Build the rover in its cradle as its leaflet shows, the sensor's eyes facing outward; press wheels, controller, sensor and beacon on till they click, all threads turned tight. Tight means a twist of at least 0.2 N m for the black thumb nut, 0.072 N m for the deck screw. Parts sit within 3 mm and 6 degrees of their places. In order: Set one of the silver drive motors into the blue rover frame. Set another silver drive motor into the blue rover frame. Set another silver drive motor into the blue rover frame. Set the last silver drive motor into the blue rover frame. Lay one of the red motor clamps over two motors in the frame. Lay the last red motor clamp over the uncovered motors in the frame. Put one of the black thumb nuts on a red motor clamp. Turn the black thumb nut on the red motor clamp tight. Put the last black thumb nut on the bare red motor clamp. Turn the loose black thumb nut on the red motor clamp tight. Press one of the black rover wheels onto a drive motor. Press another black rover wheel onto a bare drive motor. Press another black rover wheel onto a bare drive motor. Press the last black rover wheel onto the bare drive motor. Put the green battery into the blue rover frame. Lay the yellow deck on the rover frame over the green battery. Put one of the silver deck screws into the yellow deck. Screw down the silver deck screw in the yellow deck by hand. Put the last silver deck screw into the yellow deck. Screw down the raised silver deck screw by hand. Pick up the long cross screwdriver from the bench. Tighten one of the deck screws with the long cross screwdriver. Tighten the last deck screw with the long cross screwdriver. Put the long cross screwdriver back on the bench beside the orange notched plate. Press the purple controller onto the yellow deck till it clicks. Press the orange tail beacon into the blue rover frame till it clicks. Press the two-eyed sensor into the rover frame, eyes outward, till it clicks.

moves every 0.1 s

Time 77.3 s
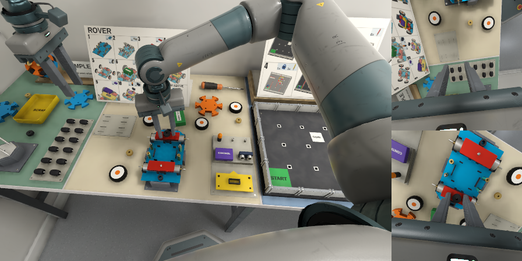C553 R478626341500600500406500467033e559536357 L413588354500600501494501400041e366518283

R501499500500426500500
R501499499500426500500
R501499499500426500500e499502500
R501499499500426500500
R501499499500442500500
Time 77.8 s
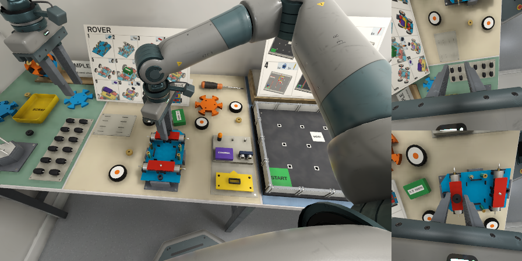C553 R479626341500600500481500402033e559536357 L413588354500600501494500400041e366518283

R501499499500465500500
hold
R501499499500495500500
hold
hold
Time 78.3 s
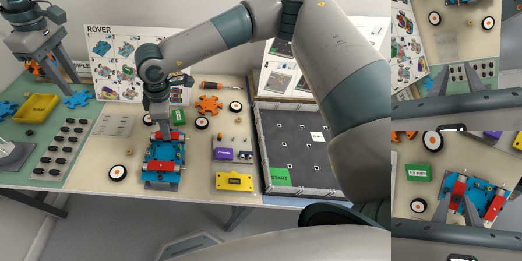C553 R479626341501600500512500401033e559536357 L413587354500600501494501400041e366518283

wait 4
R502500500
hold
hold
R501499499
hold
hold
R500499499500512500485
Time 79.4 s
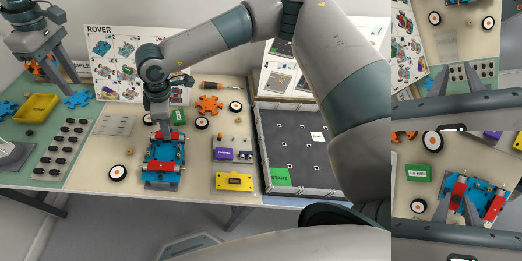C553 R479626341501600500512500401033e559536357 L413587354500600501494501400041e366518283

R501499499500526500500
R501499499500545500500e499499500
R501499499500559500500
R501499498500568500500
R501499498500573500500e500499500
